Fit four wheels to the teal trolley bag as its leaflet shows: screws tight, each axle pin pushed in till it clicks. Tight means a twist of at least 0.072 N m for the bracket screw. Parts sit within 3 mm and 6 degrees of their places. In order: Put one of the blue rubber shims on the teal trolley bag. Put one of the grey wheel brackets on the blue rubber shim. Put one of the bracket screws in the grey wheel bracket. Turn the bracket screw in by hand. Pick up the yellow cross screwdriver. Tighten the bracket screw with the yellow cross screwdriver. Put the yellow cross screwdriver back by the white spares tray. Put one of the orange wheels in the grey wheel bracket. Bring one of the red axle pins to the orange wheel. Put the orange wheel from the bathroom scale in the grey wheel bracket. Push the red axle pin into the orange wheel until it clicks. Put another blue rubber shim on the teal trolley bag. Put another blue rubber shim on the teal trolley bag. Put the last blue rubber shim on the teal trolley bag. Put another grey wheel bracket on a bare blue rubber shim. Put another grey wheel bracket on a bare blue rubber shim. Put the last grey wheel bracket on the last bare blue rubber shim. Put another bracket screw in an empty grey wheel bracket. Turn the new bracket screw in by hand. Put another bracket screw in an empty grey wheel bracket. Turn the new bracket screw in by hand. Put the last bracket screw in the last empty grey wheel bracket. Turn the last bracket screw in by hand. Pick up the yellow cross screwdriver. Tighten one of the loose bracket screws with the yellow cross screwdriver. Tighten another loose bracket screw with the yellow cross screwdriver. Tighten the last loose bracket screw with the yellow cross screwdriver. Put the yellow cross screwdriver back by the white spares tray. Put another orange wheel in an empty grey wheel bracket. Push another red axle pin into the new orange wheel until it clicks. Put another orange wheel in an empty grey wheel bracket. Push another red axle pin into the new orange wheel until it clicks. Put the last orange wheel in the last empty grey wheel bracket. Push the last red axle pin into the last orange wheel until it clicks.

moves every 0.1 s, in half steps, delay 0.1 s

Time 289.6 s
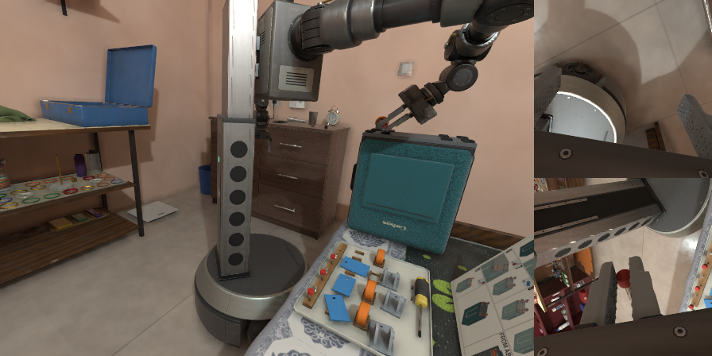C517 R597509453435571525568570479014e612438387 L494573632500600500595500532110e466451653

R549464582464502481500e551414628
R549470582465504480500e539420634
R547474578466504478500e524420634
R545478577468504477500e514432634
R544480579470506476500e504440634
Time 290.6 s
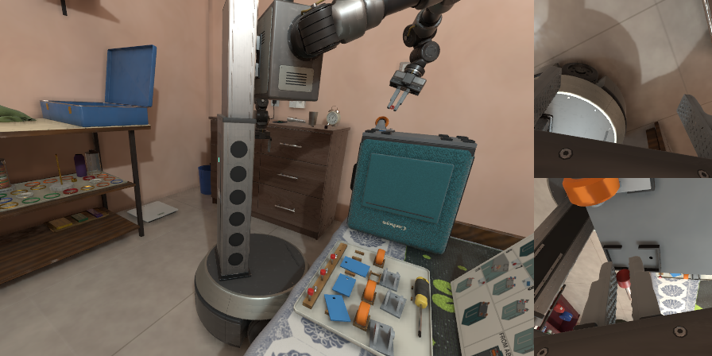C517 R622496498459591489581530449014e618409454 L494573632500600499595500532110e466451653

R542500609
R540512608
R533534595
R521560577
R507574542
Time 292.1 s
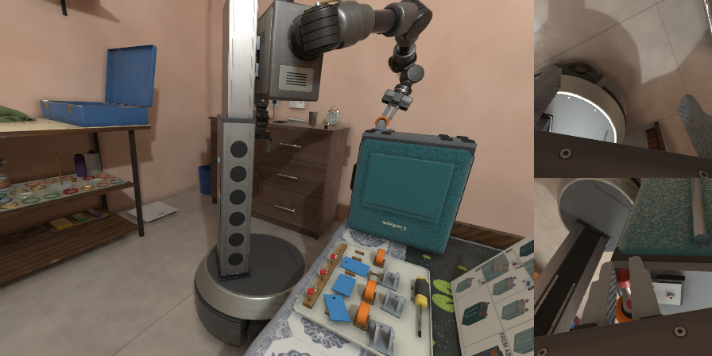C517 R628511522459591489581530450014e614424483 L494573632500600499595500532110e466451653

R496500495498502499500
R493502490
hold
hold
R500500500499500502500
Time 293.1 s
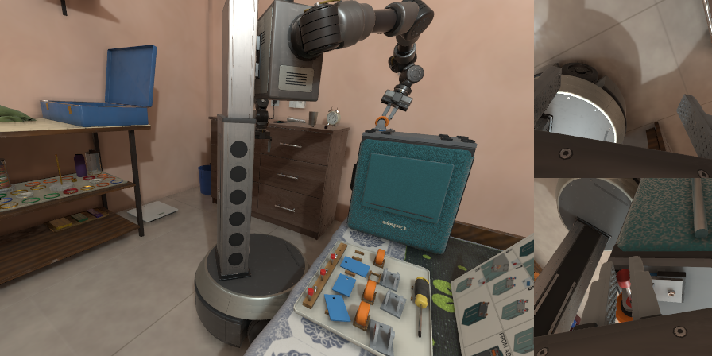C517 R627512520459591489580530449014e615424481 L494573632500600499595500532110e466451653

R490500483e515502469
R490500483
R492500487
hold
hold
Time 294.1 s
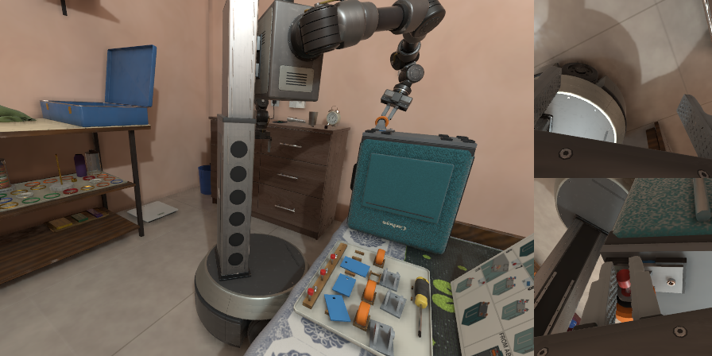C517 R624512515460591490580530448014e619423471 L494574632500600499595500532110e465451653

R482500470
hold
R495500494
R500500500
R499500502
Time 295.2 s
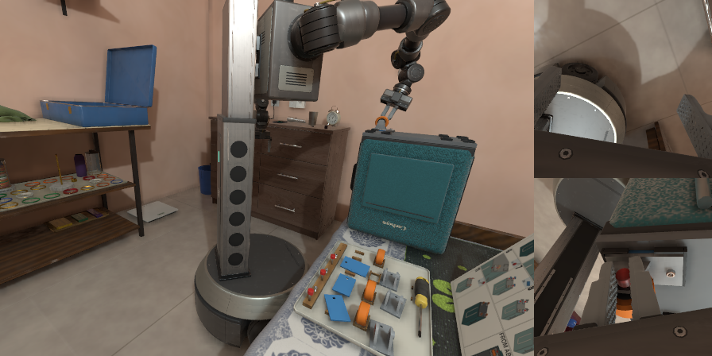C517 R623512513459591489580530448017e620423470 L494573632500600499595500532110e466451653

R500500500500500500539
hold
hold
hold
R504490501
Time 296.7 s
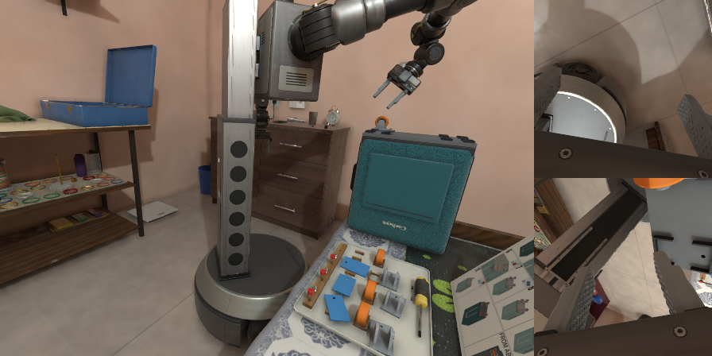C517 R604492489435576509566561457056e623418428 L494573632500600499595500532110e465451653

R435532409511502515500
R438542408509502514500
R440546410509502511500
R444552413509502509500
R448558415506504505500
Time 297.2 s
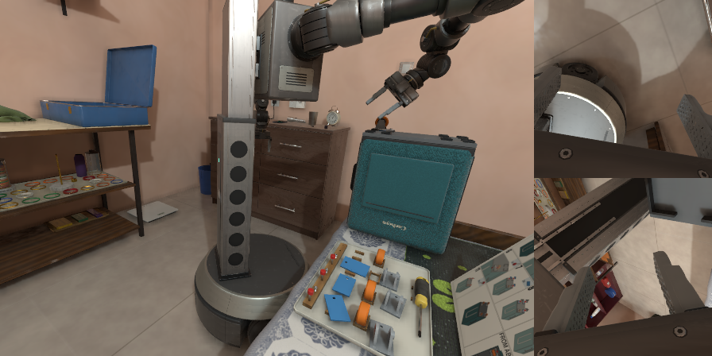C517 R590502469429569516559570461056e618432400 L494573632500600499595500532110e465451653

R450564415505504504500
R452566419
R455570418501502498500
R459572421501504496500
R460576422500504493500
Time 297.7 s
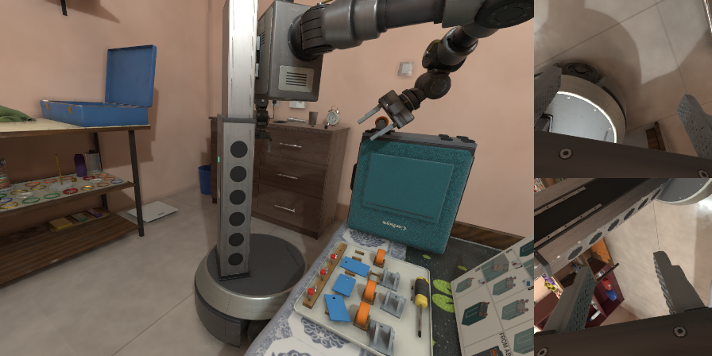C517 R579519448429568520558572461056e608443380 L494573632500600499595500532110e465451653

R462580426499502492500
R463584424498502489500
R467586427498504486500
R470586429496504485500
R473590428494502481500e444536457
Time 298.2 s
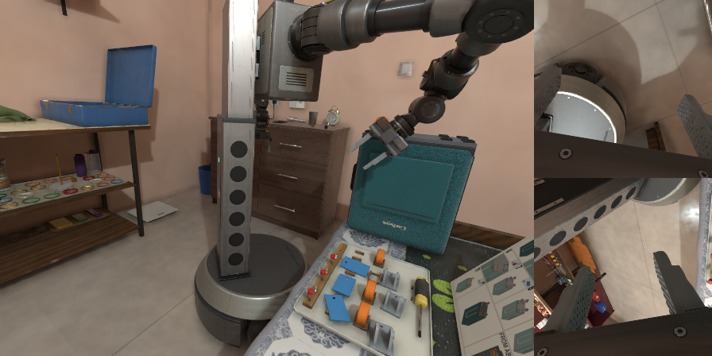C517 R569543428438575521564564458056e595453367 L494573632500600499595500532110e465451653

R474592430494502478500e445536460
R476594431492504477500
R479596433490504476500
R482596436490502473500
R484598437489502470500
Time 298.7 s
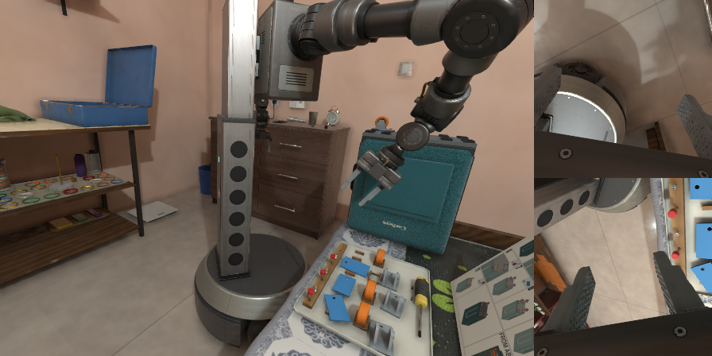C517 R563567411455588516575547453056e583461359 L494573632500600499595500532110e466450653

R487598436487502466500e455528477
R488600437487502463500
R492600440488502462500
R497596446488502462500
R499590450487502463500e482548504
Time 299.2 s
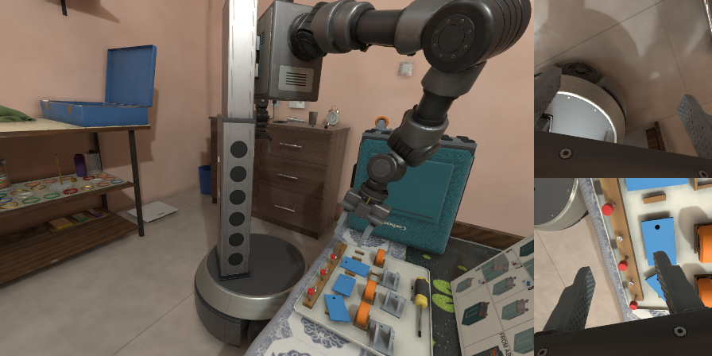C517 R561592396484598506584517448056e576469357 L494573632500600499595500532110e465451653

R499576460487502466500e484548506
R501560471490502473500
R502538484494500481500
hold
R502504501
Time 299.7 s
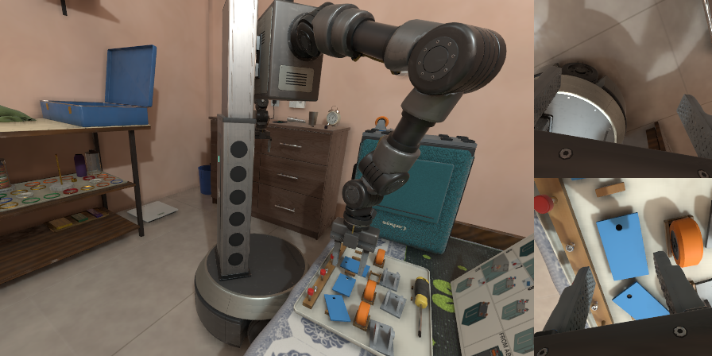C517 R561603390500600500585500447056e574478358 L494573632500600499595500532110e466451653

hold
hold
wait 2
R498520496
R497542493501502498500
R496552495
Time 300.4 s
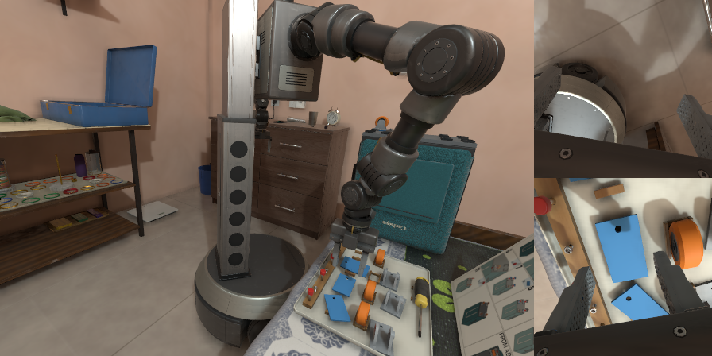C517 R561606390500600500585500447056e574482360 L494573632500600499595500532110e466451653

R498548499
R500536500
R500524500
hold
R500504500
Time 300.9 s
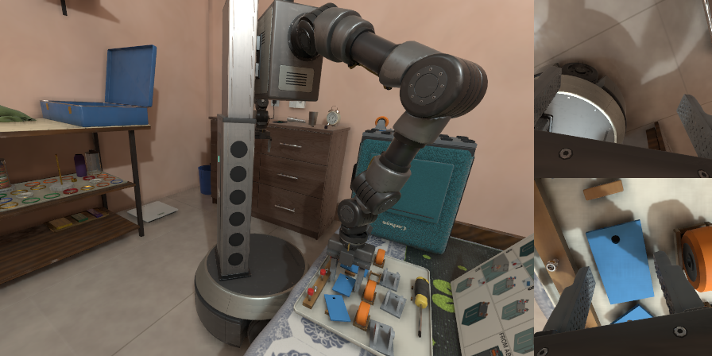C517 R561615390501600500584499446056e575489363 L494573632500600499595500532110e466451653

hold
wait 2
R500500500500500500460
R500500500500500500460
R500500500500500500460
R500500500500500500460
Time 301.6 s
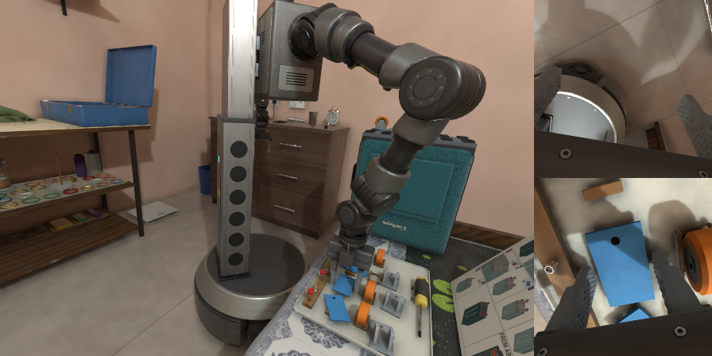C517 R561616390501600500584499446045e575489363 L494573632500600499595500532110e466451653

R500500500500500500490
R500498500500500500490
R500486500500500500490
R500466500e488470479
R500448500501502506500e485456472
R499442502501508516500
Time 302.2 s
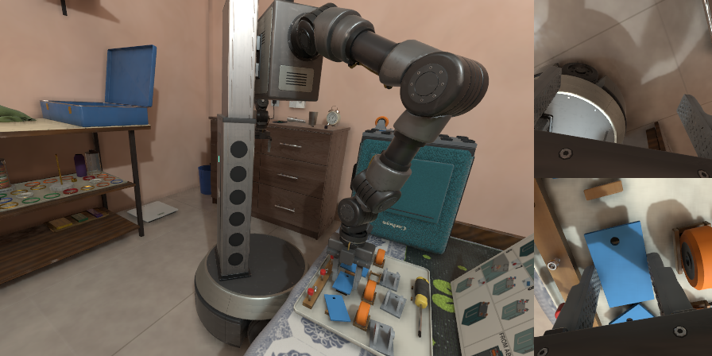C517 R561611390501600500584499446045e573484360 L494573632500600499595500532110e466451653

R501436508500516524500
R506430516498520530500
R509424521497522532500
R514418525495524534500
R518414530493524534500
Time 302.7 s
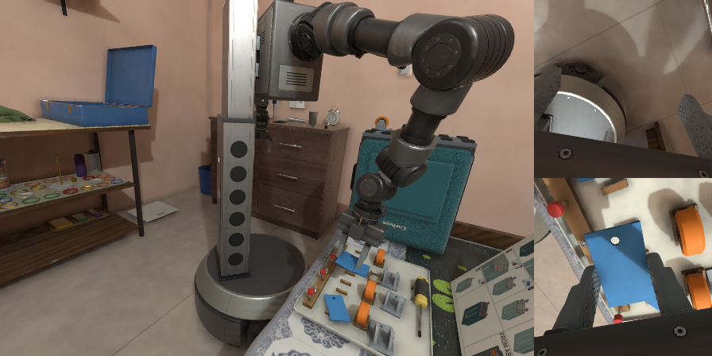C517 R562592394477597501572518433045e576472357 L494573632500600499595500532110e466451653

R521412535491526533500
R525410540489526532500
R528408547488526531500
R531406552486528529500e552482527
R533404556486528527500e555480533
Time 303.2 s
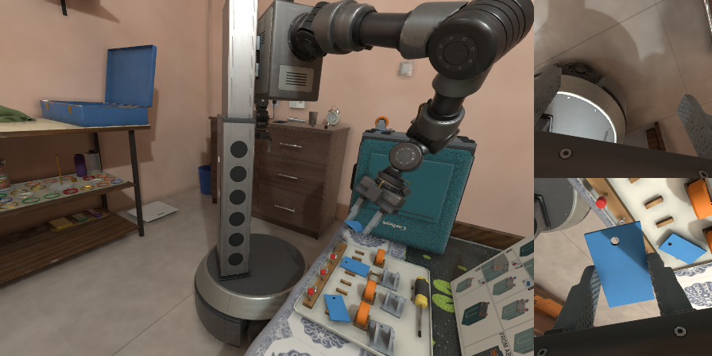C517 R568569404453588502549527417045e584467361 L494573632500600499595500532110e466451653

R537404559485528524500e554478534
R536406560483526520500e556470538
R537408561484526516500e560454541
R538408567482526512500e559440545
R538410567481528509500e558432547
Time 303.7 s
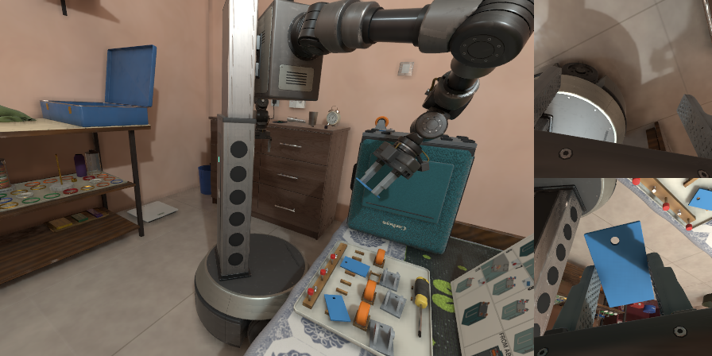C517 R577548417442581503526522406045e598458370 L494573632500600499595500532110e466451654

R537410569481526506500e552432547
R538412570483526503500e543430546 Le497502498
R539412572484526498500e536432546
R539418572485526494500e530436547
R539422575483526490500e529444545
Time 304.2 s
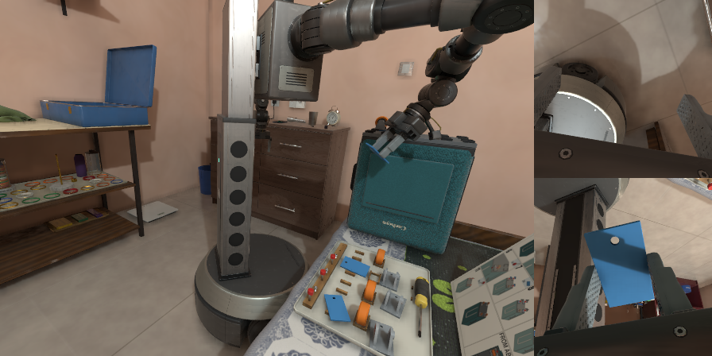C517 R587524436442582504501505400045e608441381 L494573632500600499595500532110e466451653

R540422578485528487500e523442544
R539424580487528483500e519442548
R538428581487528481500e520444551
R538434584488528476500
R537442589490528473500
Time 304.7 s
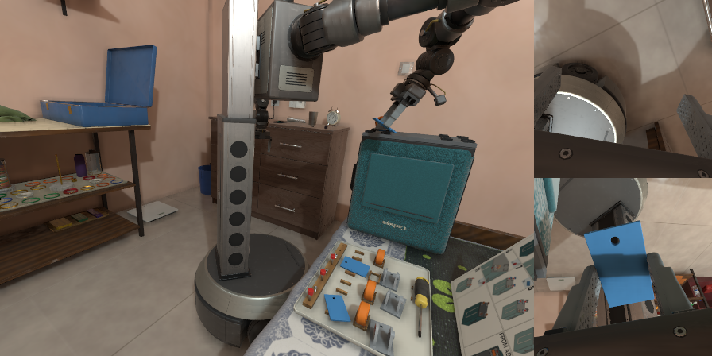C517 R597505457457590505477495403045e614426394 L494573632500600499595500532110e465451653

R534454589493526473500
R531476587494526471500
R526504583495526469500
R522532568497524470500
R516554543500520473500
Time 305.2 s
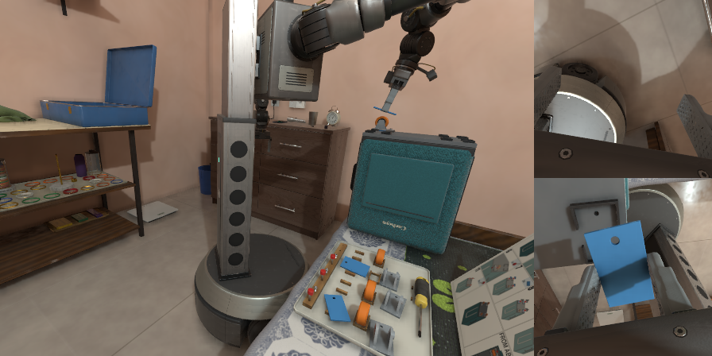C517 R605502478483598506455498411045e620419413 L494573632500600499595500532110e465451653

R510560520500518476500e518520540
R506552505501514478500
R504534501502508484500
hold
R500504500
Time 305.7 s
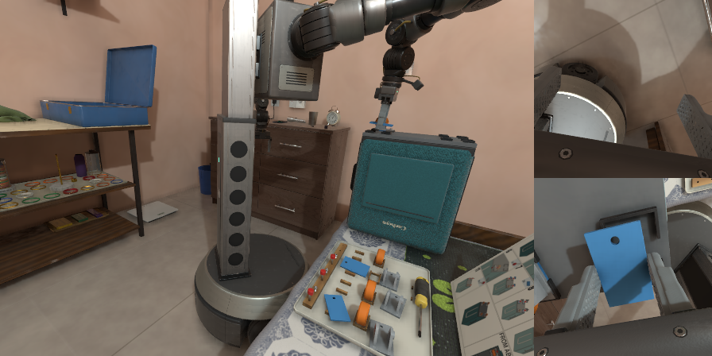C517 R606512481498600508447506416045e623423420 L494573632500600499595500532110e466451653

hold
hold
hold
R490510493501502498500
R482520487505502496500
R485522487505500496500
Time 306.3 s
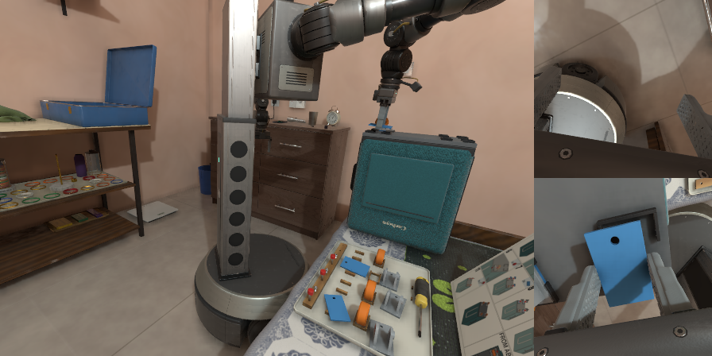C517 R604515479500600510446509416045e623425419 L494573632500600499595500532110e466451653

R493516493
R501510496
R505504496
R504502495496500495500
R499504494493500490500
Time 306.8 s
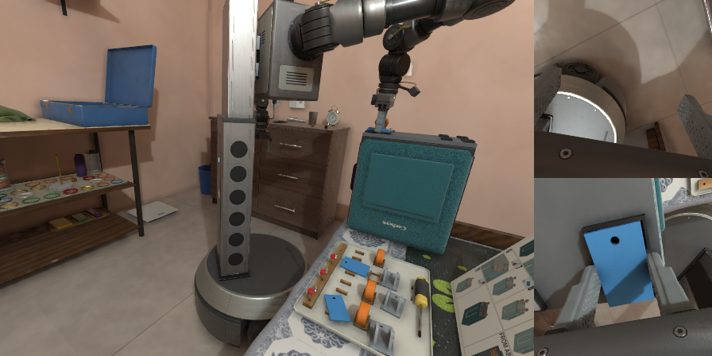C517 R604517478503600509447509416045e623427418 L494573632500600499595500532110e466451653

R497506493487500493500e504482542
R498506496486500502500
R498508499487500508500e500482534
R500510500489500509500e501484530
R500508500
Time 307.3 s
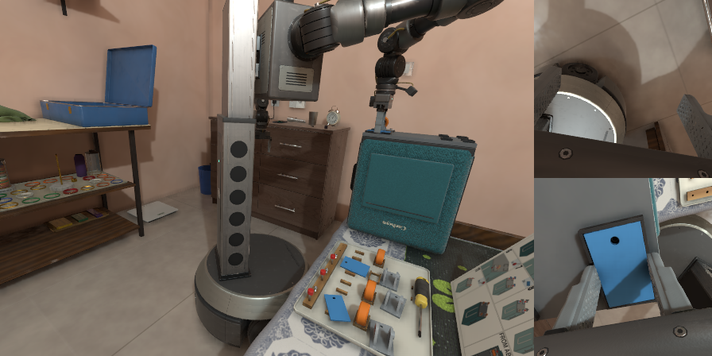C517 R604518478501600500447500415045e624423427 L494573632500600499595500532110e465451653

R500502500497500500500
hold
hold
R500502500500500500511
hold
hold
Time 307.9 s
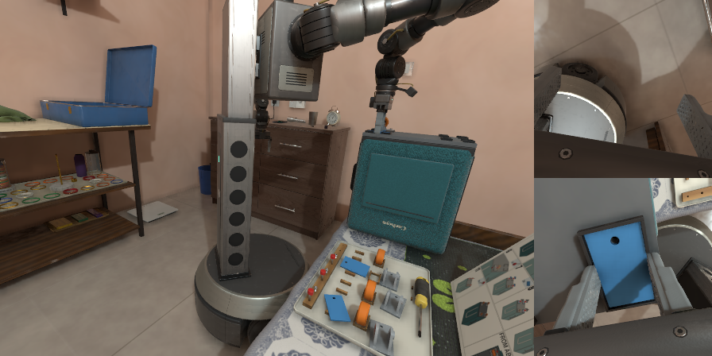C517 R604519478500600498447499415047e624423428 L494573632500600499595500532110e466451653

hold
R500498500
R500482500
R500462500499502502500
R497444498499506512500
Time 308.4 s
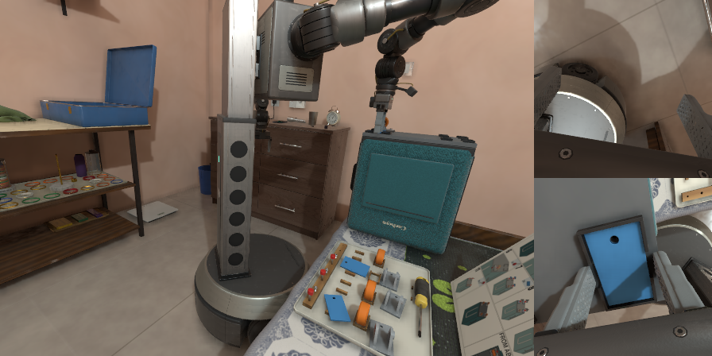C517 R604515478500600499446499416056e623420427 L494573632500600499595500532110e465451653

R494436491501510523500
R489438467501514533500
R484450444499516536500
R477482422497518538500e476512404
R470518409496518536500e479536406
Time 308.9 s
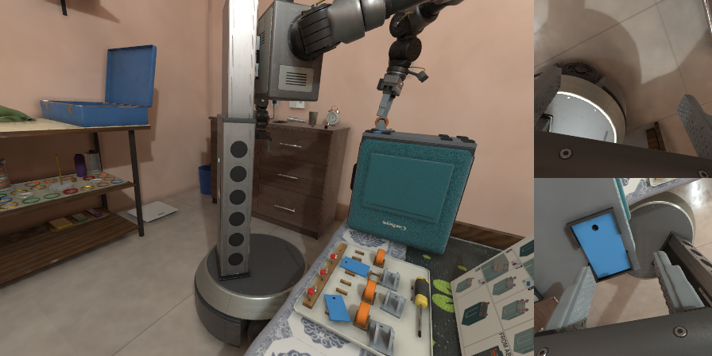C517 R601503468475597500439484423056e617416409 L494573632500600499595500532110e465451653

R466548404494518535500e483556411
R462562406494520533500
R460570409492520529500
R460572412490520525500
R459574416489518522500
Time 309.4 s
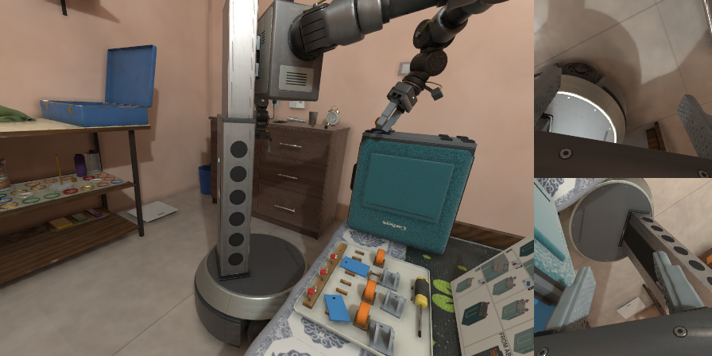C517 R591518445450586501434462435056e612432389 L494573632500600499595500532110e466451653

R460574419490518517500
R460576419488516513500
R460578419487516508500e470546456
R460580422486516505500e469544461
R461578425487518501500
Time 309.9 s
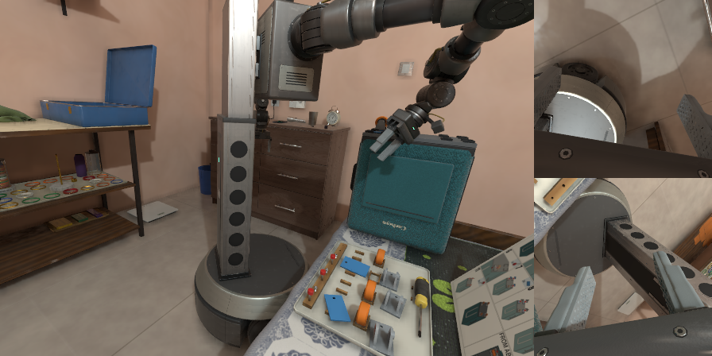C517 R581537425440580501430449450056e605446376 L494573632500600499595500532110e465451653

R461580425487518498500e453554452
R459582424487518493500e446552449
R459582424487516491500e442546451
R459584424488516486500e433544449
R459582426488518482500e427538450
